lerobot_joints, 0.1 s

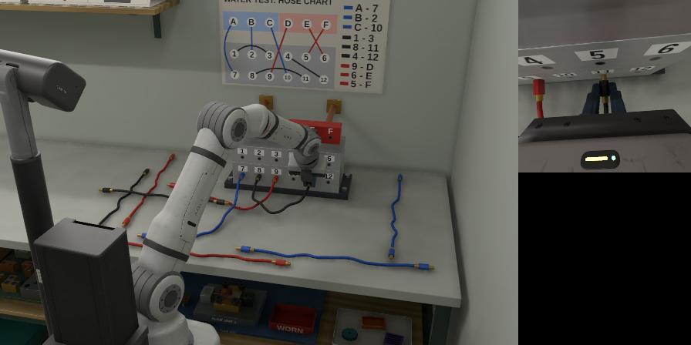R joints 19 34 86 25 34 -43, 736 -182 915, 52 6 -85, 11 -99 0, 15. Torso joints 377. Base. Camera -847 -581 1739, 85 30 -44, 33 -94 -1
{"j1.pos": 19.2, "j2.pos": 33.8, "j3.pos": 86.2, "j4.pos": 24.5, "j5.pos": 33.7, "j6.pos": -43.1, "grip.pos": 14, "t1.pos": 376.6, "forward.pos": 0.0, "left.pos": 0.0, "turn_left.pos": 0.0}

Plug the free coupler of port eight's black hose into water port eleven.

{"j1.pos": 19.0, "j2.pos": 34.6, "j3.pos": 84.7, "j4.pos": 24.0, "j5.pos": 34.1, "j6.pos": -42.2, "grip.pos": 0, "t1.pos": 376.6, "forward.pos": -0.1, "left.pos": 0.0, "turn_left.pos": 0.0}
